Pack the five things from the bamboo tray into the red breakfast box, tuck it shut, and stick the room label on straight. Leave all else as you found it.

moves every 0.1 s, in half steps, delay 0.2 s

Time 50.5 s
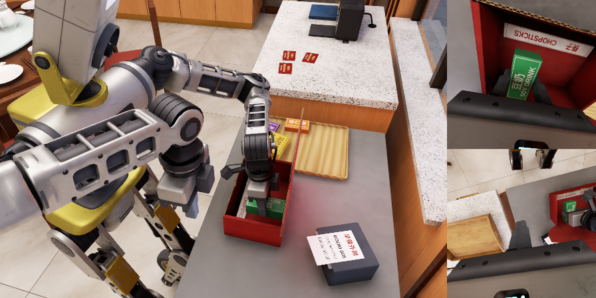C544 R483627338500600500526500596000e431566289 L523688385514599496527500596044e517641459

L500524500500500500510
L500510500500500500509
hold
hold
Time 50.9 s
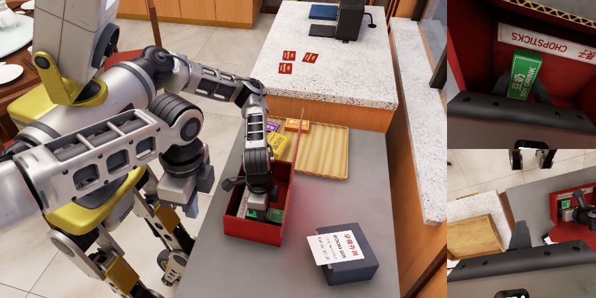C544 R483627338500600500526500596000e431566289 L523698385514599496527500596048e515645459

L498496501
L501468504
L503438512e512470511
L510426537e509458535
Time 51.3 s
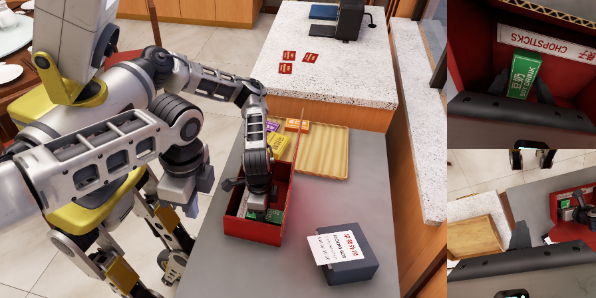C544 R483627338500600500526500596000e431566289 L523697385513599496527500596053e515645460

L518428563
L523444585
L526460596
L526474600501498502500
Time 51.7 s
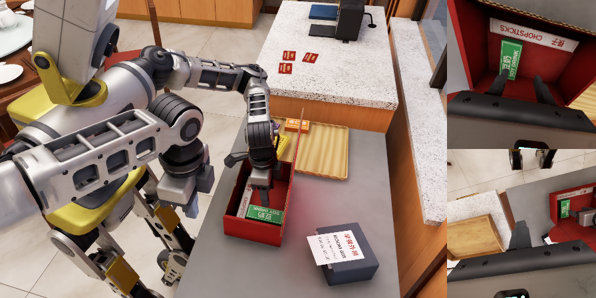C544 R483627338500600500526500596000e431566289 L526682395514599496527500596053e516637467

L527482602
L528488604
L531494604500500500510
L531502604
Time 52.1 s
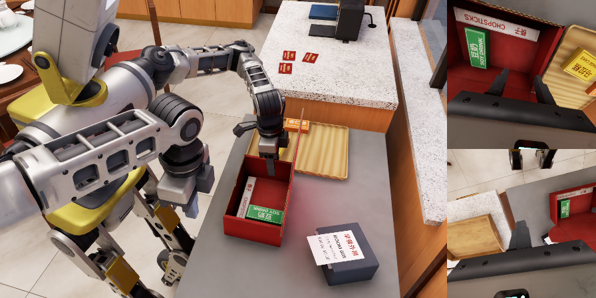C544 R483627338500600500526500596000e431566289 L531677414513599496526500597053e508628487

L533508603502498499520
L536514601
L539520599
L542522599
